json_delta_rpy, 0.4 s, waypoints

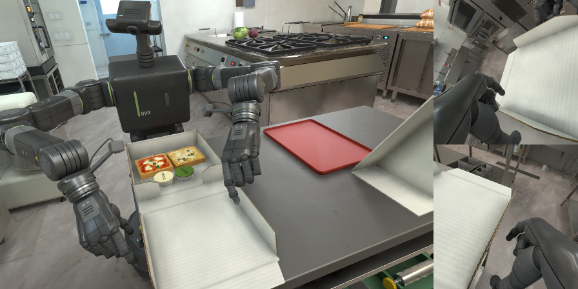R 714 -152 844, -2 38 -93, 100 3 -1, 46, tips 15 6 121, 15 89 124, 6 44 74, -10 40 66, -21 39 59. L 734 97 927, 28 10 -96, -70 70 -13, 47, tips 15 -6 120, 15 -91 124, 6 -44 74, -10 -40 66, -21 -39 59. Base. Camera 1168 -99 1279, -85 28 -46, 34 94 -6

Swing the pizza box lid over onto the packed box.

{"right": {"position": {"x": -26.9, "y": -14.4, "z": 1.5}, "rotation": {"roll": 10.6, "pitch": 2.9, "yaw": 7.3}, "grip": 0.53, "thumb": {"thumb_x": 1.8, "thumb_y": -3.7, "thumb_z": 3.4}, "index": {"index_x": 0.5, "index_y": 2.3, "index_z": 1.5}, "middle": {"middle_x": 0.0, "middle_y": 0.0, "middle_z": -0.6}, "ring": {"ring_x": -0.1, "ring_y": 0.1, "ring_z": 0.2}, "little": {"little_x": -0.1, "little_y": 0.0, "little_z": 0.2}}, "left": {"position": {"x": -62.9, "y": -43.7, "z": 10.5}, "rotation": {"roll": 0.6, "pitch": 3.2, "yaw": -3.0}, "grip": 0.74, "thumb": {"thumb_x": 0.1, "thumb_y": 18.2, "thumb_z": 3.1}, "index": {"index_x": 1.0, "index_y": -14.0, "index_z": 0.0}, "middle": {"middle_x": 0.0, "middle_y": 0.1, "middle_z": 0.0}, "ring": {"ring_x": 0.0, "ring_y": 0.0, "ring_z": -0.3}, "little": {"little_x": 0.6, "little_y": 0.0, "little_z": 0.3}}, "base": {"forward": 0.0, "left": -0.1, "turn_left": 0.0}}
